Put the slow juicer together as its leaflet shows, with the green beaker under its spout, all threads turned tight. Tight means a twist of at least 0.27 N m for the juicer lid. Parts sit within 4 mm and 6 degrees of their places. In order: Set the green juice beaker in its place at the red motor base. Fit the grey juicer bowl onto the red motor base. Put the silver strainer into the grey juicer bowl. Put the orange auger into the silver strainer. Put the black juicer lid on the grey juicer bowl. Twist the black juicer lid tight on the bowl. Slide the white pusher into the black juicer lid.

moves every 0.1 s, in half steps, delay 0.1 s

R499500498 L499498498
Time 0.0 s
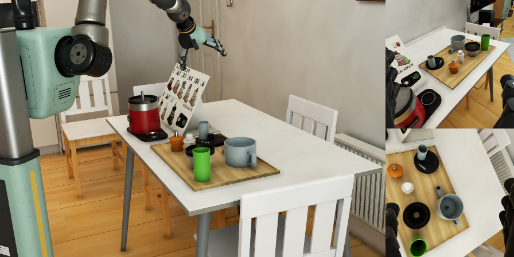C517 R505567674529574561593462502126t500425645i523574647m500574647r477574647e427474658 L387580758589522461457519412126t500576645i523426647m500426647r477426647e266595745

R499494498 L499494498
R499484498e501486502 L499484498e503484501
R501468496e504468501 L499468496e502468499
R501456496e503458501 L501454496e503456501
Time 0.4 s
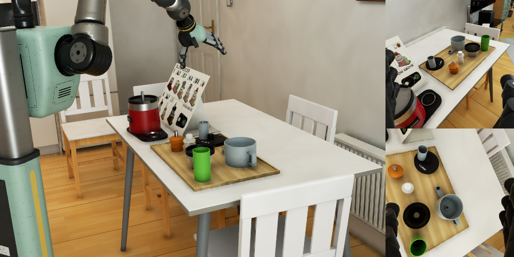C517 R505565674529574560593462502126t500425645i523574647m500574647r477574647e427473658 L387578758589522461457519412126t500576645i523426647m500426647r477426647e266594745

R501446496e494458502 L501446496e504454505
R499450498e496460501 L499450498e504458505
R499456498e499460503 L499454498e503458503
R499460498e503460501 L499458498e503460501
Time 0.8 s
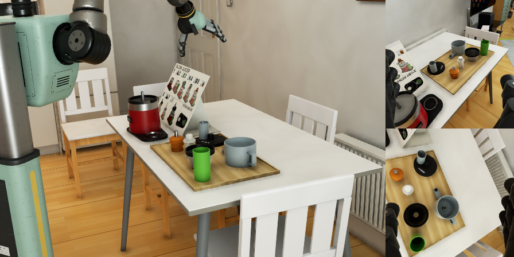C517 R505554674529574560593462502126t500425645i523574647m500574647r477574647e426464658 L387567758589522461457519412126t500576645i523426647m500426647r477426647e267585746

R499460498e503460501 L499460498e500460500
R499460498e503460503 L499460498e500458500
R499458496e503460503 L501458496e503458501
R501458496e503458501 L501456496e503458501
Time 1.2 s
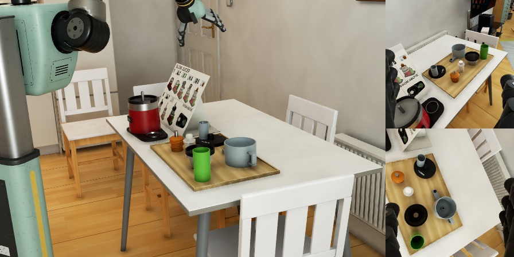C517 R505545674529574560593462502126t500425645i523574647m500574647r477574647e426455658 L387558758589522461457519412126t500576645i523426647m500426647r477426647e267576746

R501462497e505460503 L499460498e502460499
R499472498e509462503 L499472498e499464496
R499488496 L499488498
hold
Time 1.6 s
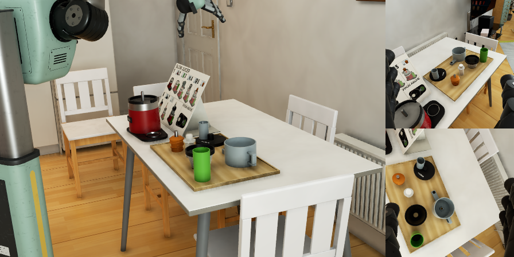C517 R505538674529574560593462502126t500425645i523574647m500574647r477574647e428445658 L387551758589522461457519412126t500576645i523426647m500426647r477426647e266566745

hold
hold
hold
hold
B500497496
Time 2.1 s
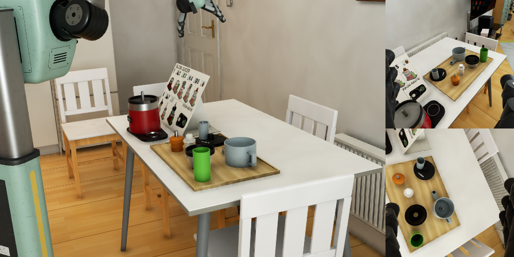C517 R505538674529574560593462502126t500425645i523574647m500574647r477574647e427445658 L387551758589522461457519412126t500576645i523426647m500426647r477426647e266567745

B499492487
R503500497 B497486476
B495481467
L507496489 B494475458
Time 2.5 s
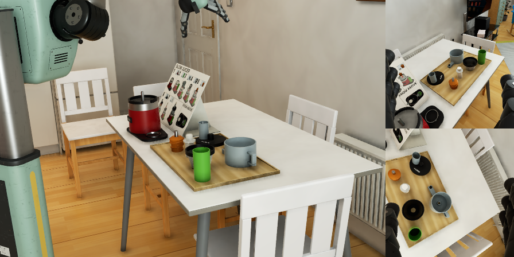C517 R509538665532574559592462497126t500425645i523574647m500574647r477574647e431445653 L395551755587522457453519414126t500576645i523426647m500426647r477426647e273567746

B494469449
B492465441
B491462434
B490459429
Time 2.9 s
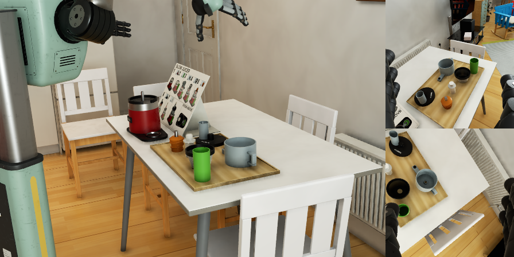C517 R522538630541574553591462483126t500425645i523574647m500574647r477574647e442445634 L424551737579522443440519423126t500576645i523426647m500426647r477426647e299567749

B489456424
B488454421
B488453418
B488452418
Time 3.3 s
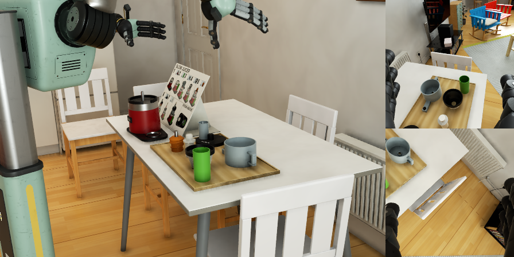C517 R529538579552574542585462462126t500425645i523574647m500574647r477574647e452445602 L459551706564522427424519438126t500576645i523426647m500426647r477426647e338567746

B488453420
B489455423
B488457426
B489460431
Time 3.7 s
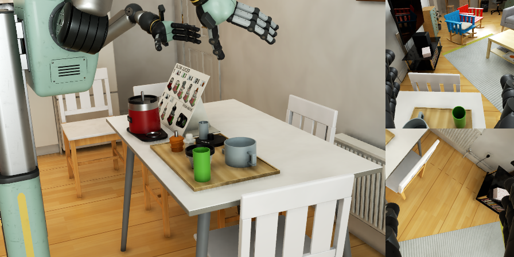C517 R526538528560575528574462444126t500425645i523574647m500574647r477574647e455445565 L488552668545522414411518458126t500576645i523426647m500426647r477426647e379567733

B491463437
B492467443
B494473453
B496478461
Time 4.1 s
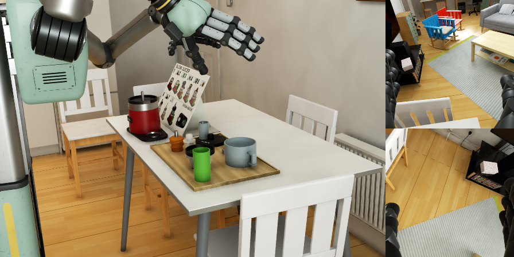C517 R512538484565574518562463431126t500425645i523574647m500574647r477574647e450445533 L499550628529523407405519475126t500576645i523426647m500426647r477426647e409567715

B498483471
B499489481
B499495490
hold
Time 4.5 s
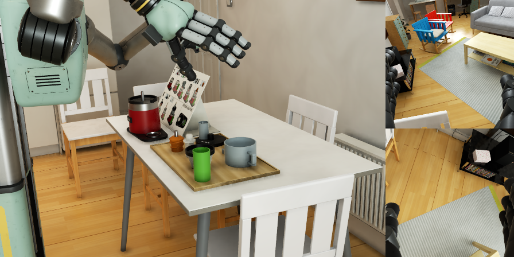C517 R506538470566574512556462426126t500425645i523574647m500574647r477574647e446445521 L505551615521522405403519483126t500576645i523426647m500426647r477426647e422567705

hold
hold
hold
hold
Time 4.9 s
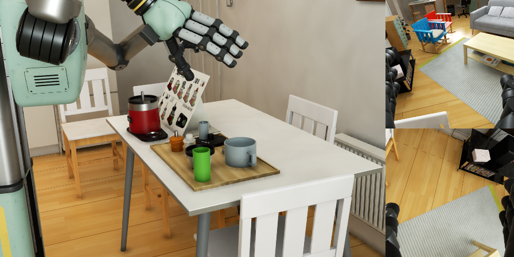C517 R505538470566574512556462426126t500425645i523574647m500574647r477574647e446445520 L504551615521522405403519483126t500576645i523426647m500426647r477426647e423567704

hold
hold
hold
hold
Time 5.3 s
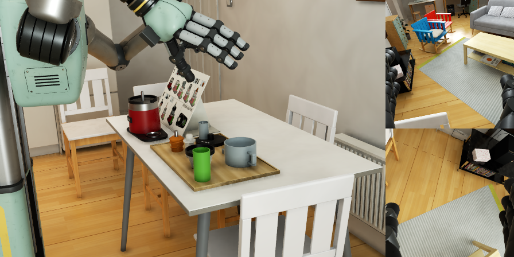C517 R505538470566574512556462426126t500425645i523574647m500574647r477574647e446445520 L504551614521522405403519483126t500576645i523426647m500426647r477426647e423567704

R497502499 L505508496500496500500t500499500i500501500m500501500r500501500
L514516491502490499500t500496500i500504500m500504500r500504500
L528528489503482501500t500492500i500508500m500508500r500508500
L538536488503474501500t500490500i500510500m500510500r500510500
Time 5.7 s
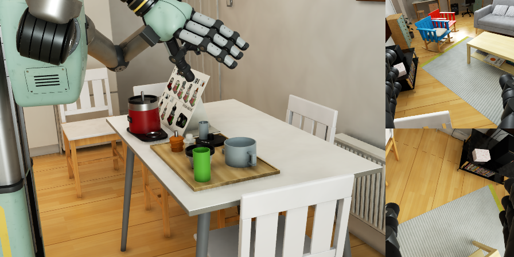C517 R505538470566574512556462426126t500425645i523574647m500574647r477574647e446445520 L507553614526523406404519478126t500573645i523429647m500429647r477429647e423568704

L547546489503468503500t500489500i500511500m500511500r500511500
L551550490503462503500t500491500i500511500m500511500r500511500
L549550495503460503500t500493500i500511500m500511500r500511500
L544550499502460506500t500494500i500510500m500510500r500510500
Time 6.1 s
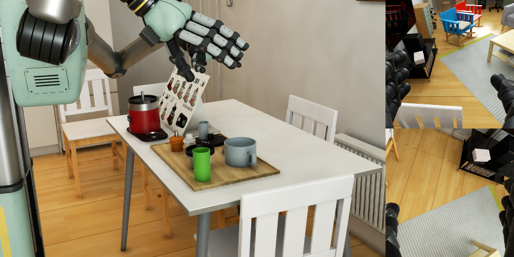C517 R505538470566574512556462426126t500425645i523574647m500574647r477574647e446445520 L520565613550526417414517453100t500561646i523444647m500444647r477444647e420576699

L539550502502460506500t500494500i500504500m500504500r500504500
L533546506500462506500t500493500i500503500m500503500r500503500
L528548510499462509500t500502500
L521546514499462511500t500494501i500507500m500507500r500507500
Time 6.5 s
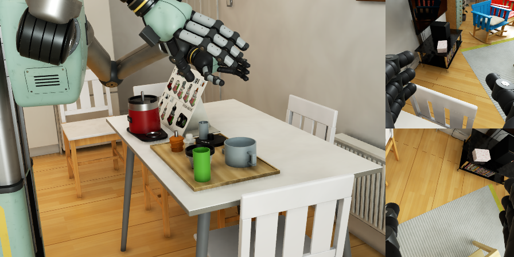C517 R505538470566574512556462426126t500425645i523574647m500574647r477574647e446445520 L527574614568529432427513433089t500556646i523449647m500449647r477449647e418581696

L514546517499462511500t500500499i500501500m500501500r500501500
L510546518499462511500t500496499
L502548520497462511500t500494499i500501500m500501500r500501500
L497548524498462513500t500497500i500499500m500499500r500499500
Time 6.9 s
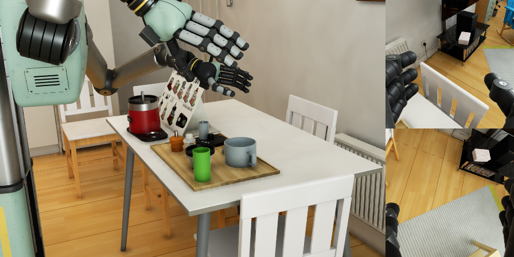C517 R505538470566574512556462426126t500425645i523574647m500574647r477574647e446445520 L531584619581534453448506415085t500554645i523451647m500451647r477451647e413588691

L491548524499464515500t500499500
L486548523497464516500
L481550525497464516500
L474550525499464515500
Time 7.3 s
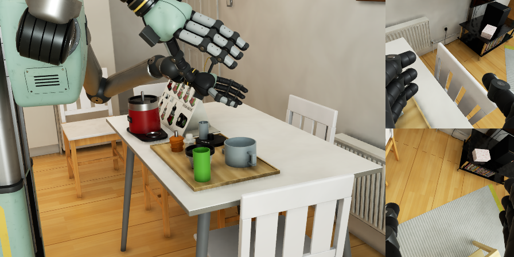C517 R505538470566574512556462426126t500425645i523574647m500574647r477574647e446445520 L530595626587543475473499404083t500551645i523451647m500451647r477451647e407594685

L468550525499466517500e473516481
L464550524497466518500e477510486
L459550522497466518500e479506492
L450554516498468520500e487498504
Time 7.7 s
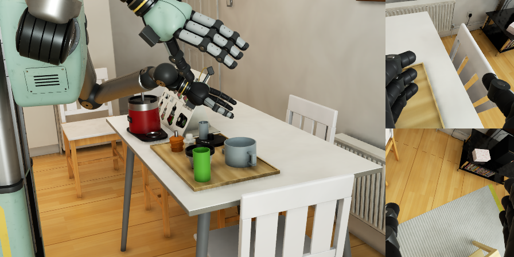C517 R505538470566574512556462426126t500425645i523574647m500574647r477574647e446445520 L523606633584555496498495400083t500552645i523451647m500451647r477451647e401598681

L445550513498468521500e504482526
L440546511497468522500
L436546510498468521500
L431546507498468521500
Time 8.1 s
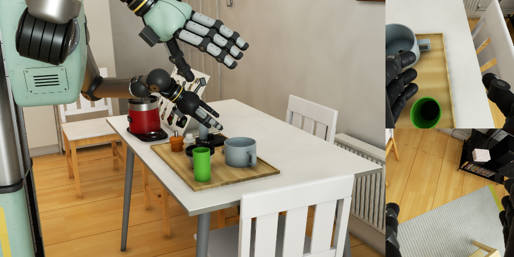C517 R505538470566574512556462426126t500425645i523574647m500574647r477574647e446445520 L510617638572568513523494403083t500552645i523451647m500451647r477451647e402592688

L434540504500472521500
L439536494500478519500
L451526492498484513500
L466518492499490509500
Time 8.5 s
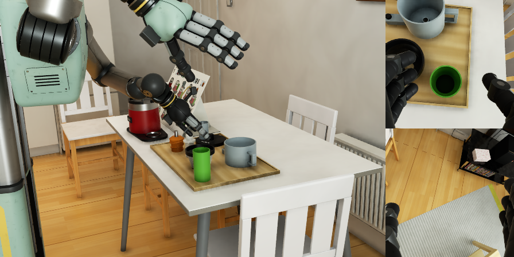C517 R505538470566574512556462426126t500425645i523574647m500574647r477574647e446445520 L497626642557578526543499410083t500552645i523451647m500451647r477451647e410581698

L483510493500494506500
L493504492501498502500
hold
hold
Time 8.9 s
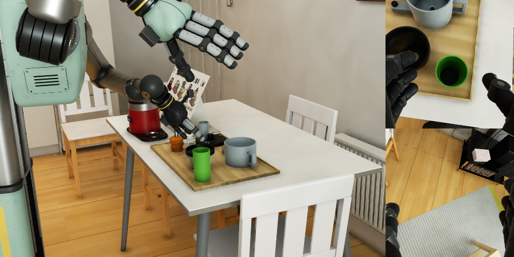C517 R505538470566574512556462426126t500425645i523574647m500574647r477574647e446445520 L495627642555579527545500411083t500552645i523451647m500451647r477451647e410582697

hold
hold
L494502489
hold
hold
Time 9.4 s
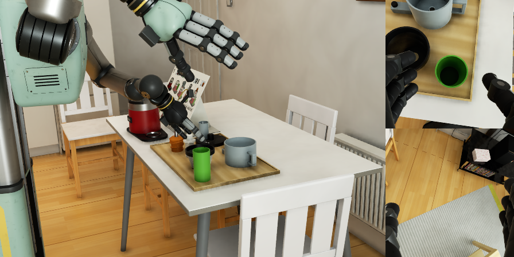C517 R505538470566574512556462426126t500425645i523574647m500574647r477574647e446445520 L495627642555579527545500411083t500552645i523451647m500451647r477451647e410582697

hold
L497510490
L501520491
L506532492
L508544491
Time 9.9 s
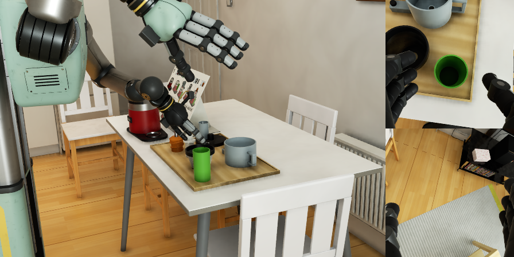C517 R505538470566574512556462426126t500425645i523574647m500574647r477574647e446445520 L496629642555579527545500411083t500552645i523451647m500451647r477451647e411582697

L510552493
L510554493
L506546494
L502536493
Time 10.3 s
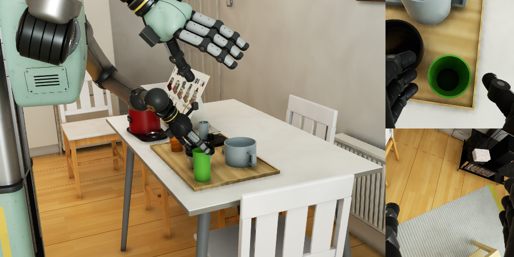C517 R505538470566574512556462426126t500425645i523574647m500574647r477574647e446445520 L499639642554579528545500411083t500552645i523451647m500451647r477451647e412583696

L498526492e487526479
L497516490e487526479
Le482524483
hold
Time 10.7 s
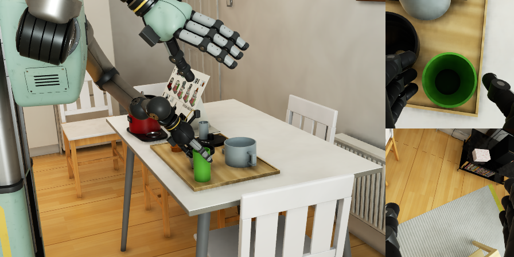C517 R505538470566574512556462426126t500425645i523574647m500574647r477574647e446445520 L500645643555579528545500411083t500552645i523451647m500451647r477451647e413584694

hold
Lt500498500i500501500m500501500r500501500
Lt500495500i500505500m500505500r500505500
Lt500491500i500508500m500508500r500508500
Lt500489500i500511500m500511500r500511500
Li500511500m500511500r500511500
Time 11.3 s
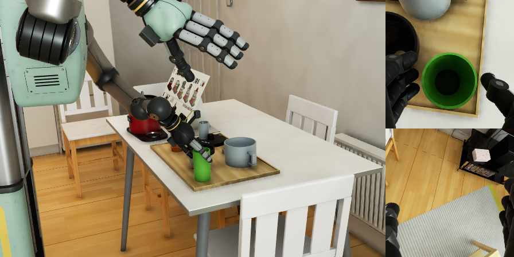C517 R505538470566574512556462426126t500425645i523574647m500574647r477574647e446445520 L500645643555579528545500411076t500548645i523454647m500454647r477454647e413584694

Lt500493500i500512500m500512500r500512500
Lt500494500i500505500m500505500r500505500
Li500505500m500505500r500505500
Lt500498499i500501499m500502499r500501499
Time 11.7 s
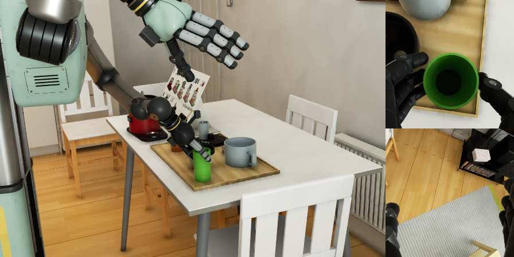C517 R505538470566574512556462426126t500425645i523574647m500574647r477574647e446445520 L500645643555579528545500411056t500539645i523466647m500465647r477466647e413584694

Lt500493499i500504499m500505499r500504499
Lt500487498i500506499m500508499r500507499
Lt500485497i500507499m500509498r500507499
L494498489t500484497i500507499m500512498r500509499
L494488489i500506499m500513498r500510498
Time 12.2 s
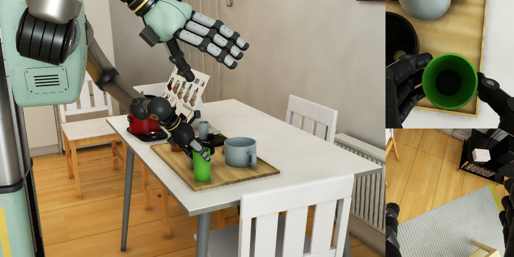C517 R505538470566574512556462426126t500425645i523574647m500574647r477574647e446445520 L500645643555579528545500411053t500536645i523472646m500466647r477468646e413585694

L494472489i500505499
L494446489t500486497i500504499
L495424491t500487497m500512498
L496406493t500487498i500503500r500509499
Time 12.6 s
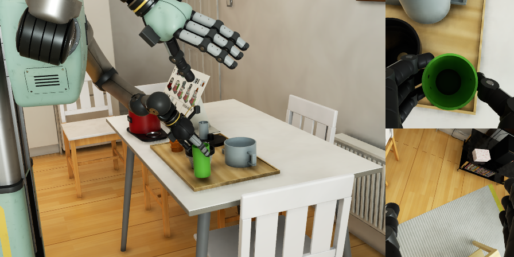C517 R505538470566574512556462426126t500425645i523574647m500574647r477574647e446445520 L500639643555579527545500411053t500536645i523473646m500466647r477469646e412584695

L495400497502498499500t500487498r500508499e499510492
L494406514502492499500
L496418535501486497500
L491440557502478499500t500487498m500511499
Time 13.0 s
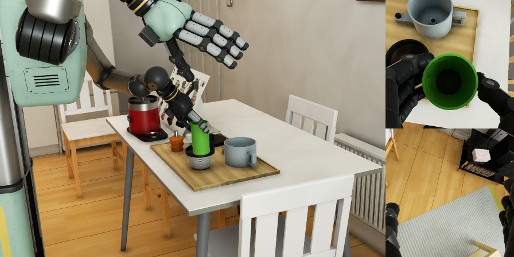C517 R505538470566574512556462426126t500425645i523574647m500574647r477574647e446445520 L500618645554579529547500412053t500537645i523473646m500466647r477469647e413583696

L488454580502472499500t500488498
L484468593500470500500i500502499
L482476600501468497500
L478480602502466499500
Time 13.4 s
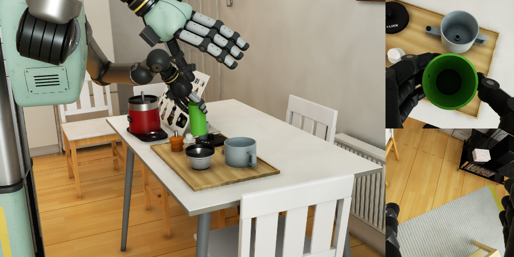C517 R505538470566574512556462426126t500425645i523574647m500574647r477574647e446445520 L497607665547579539565499424053t500537645i523473646m500466647r477469647e407578701

L478484602502466499500
L474492603502466499500
L469496602502466499500
L464502599502468499500e475490508
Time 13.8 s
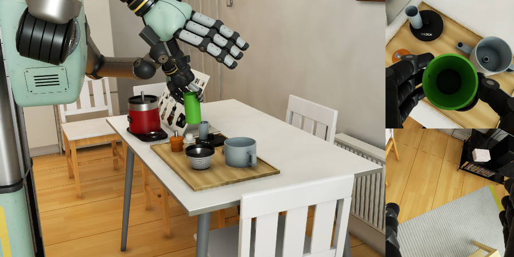C517 R505538470566574512556462426126t500425645i523574647m500574647r477574647e446445520 L493605686538579549580499440053t500537645i523473646m500466647r477469647e401574704

L462508598502468499500e476494503
L458514599502468499500e476504497
L456520598500470500500e474524483
L454526592500470500500e472544471
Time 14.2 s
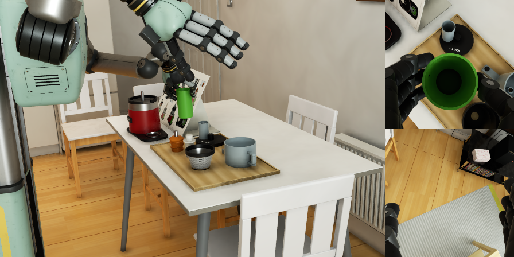C517 R505538470566574512556462426126t500425645i523574647m500574647r477574647e446445520 L484607711524579557593499463053t500537645i523473646m500466647r477469647e393570706

L451530591503470501500e470560459
R496502495 L447536590503470501500e477564453
L444540587502470499500e486568448
L441542586502470499500e494574441
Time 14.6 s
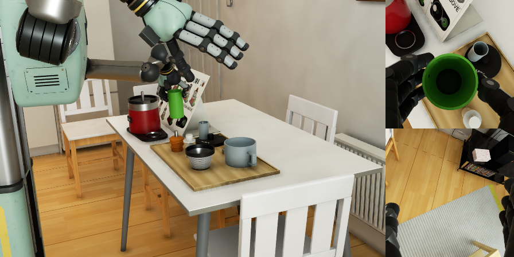C517 R505538470566574512556462426126t500425645i523574647m500574647r477574647e446445520 L475612729513579560598499481053t500537645i523473646m500466647r477469647e387576701

L442546581500472500500e508572439
L441548578500472500500e522568438
L440550576502474499500
L439552572503476501500
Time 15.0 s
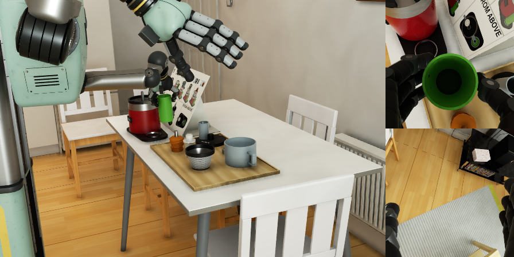C517 R505538470566574512556462426126t500425645i523574647m500574647r477574647e446445520 L461623751498579561600498505053t500537645i523473646m500466647r477469647e385591688

L445550564503478501500
L453548557500482500500
L467542542500490500500
L481532525502496499500
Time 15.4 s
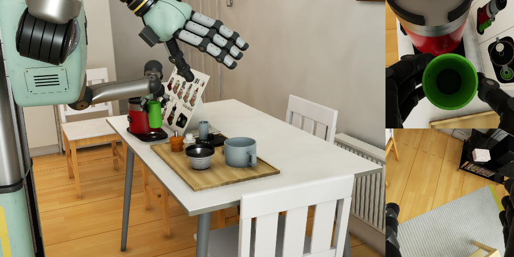C517 R505538470566574512556462426126t500425645i523574647m500574647r477574647e446445520 L450633764490579561598499518053t500537645i523473646m500466647r477469647e391599679

L492520513502498499500
L499508503
L499502498
hold
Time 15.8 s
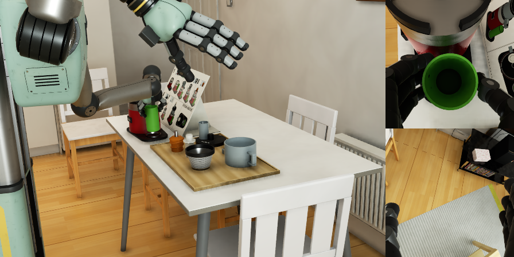C517 R505538470566574512556462426126t500425645i523574647m500574647r477574647e446445520 L447638769488579560598499521053t500537645i523473646m500466647r477469647e396603673

hold
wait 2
L499496496
L499494496
hold
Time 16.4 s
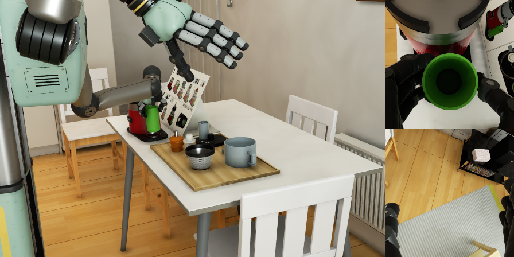C517 R505538470566574512556462426126t500425645i523574647m500574647r477574647e446445520 L448638769488579561598499521053t500537645i523473646m500466647r477469647e396603673

hold
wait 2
L497500499498500501500
L496502499
L494504502497500503500
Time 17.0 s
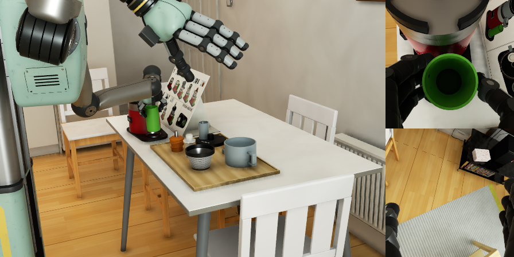C517 R505538470566574512556462426126t500425645i523574647m500574647r477574647e446445520 L448638769488579560598499521053t500537645i523473646m500466647r477469647e396603673

L494506502497500503500
L495506504497500503500
L496506501
L496506501498500501500
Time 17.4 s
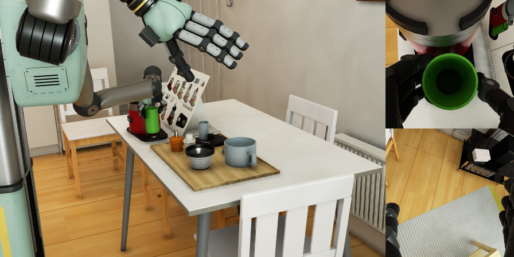C517 R505538470566574512556462426126t500425645i523574647m500574647r477574647e446445520 L447640770486580558598502520053t500537645i523473646m500466647r477469647e397603673

L497508499
L497508497
L497508497
L497508497
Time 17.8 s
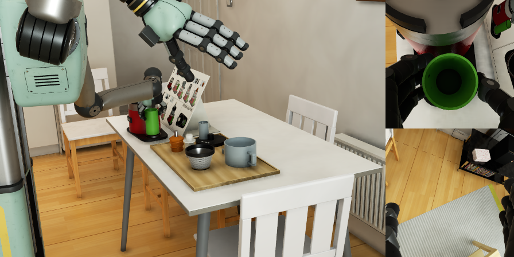C517 R505538470566574512556462426126t500425645i523574647m500574647r477574647e446445520 L447642770487581557598502520053t500537645i523473646m500466647r477469647e399603672

L497508497
L497508497
L497508497
L497508497
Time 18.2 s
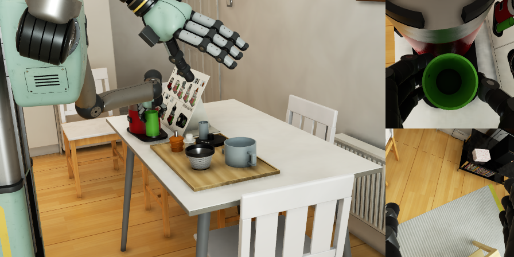C517 R505538470566574512556462426126t500425645i523574647m500574647r477574647e446445520 L447644770487581557598502520053t500537645i523473646m500466647r477469647e400604671

R497502497 L499498496
hold
hold
hold
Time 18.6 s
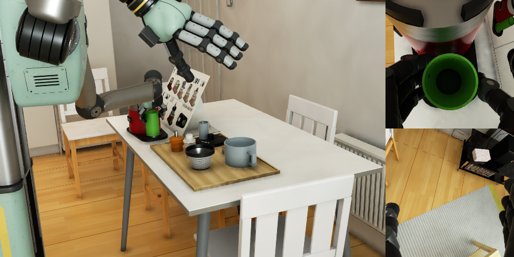C517 R505538470566574512556462426126t500425645i523574647m500574647r477574647e446445520 L447644770487581557598502520053t500537645i523473646m500466647r477469647e400604671

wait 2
Lt500491499i500501500m500509498r500506499
Lt500497500m500503500r500502500
Lt500501500i500499500m500499500r500499500
hold
Lt500501500i500499500m500499500r500499500
Li500499500m500499500r500499500
Lt500502500i500497500m500497500r500497500
Lt500507500i500491500m500494500r500492500
Lt500510500i500486501m500491500r500489500
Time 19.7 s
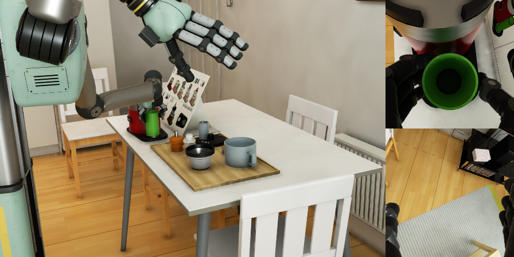C517 R505538470566574512556462426126t500425645i523574647m500574647r477574647e446445520 L447644770487581557598502520058t500539645i523471646m500464647r477467647e400604671

Lt500509500i500485501m500491500r500489500
Lm500494499
Lt500501500
L497496497
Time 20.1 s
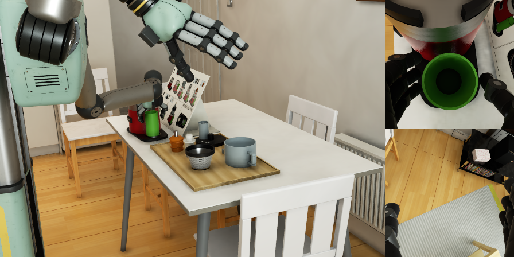C517 R505538470566574512556462426126t500425645i523574647m500574647r477574647e446445520 L447644770487581557598502520076t500548645i523455647m500454647r477455647e400604671

L499488492
L501478485
L509466476500506500500
L519460469500514500500
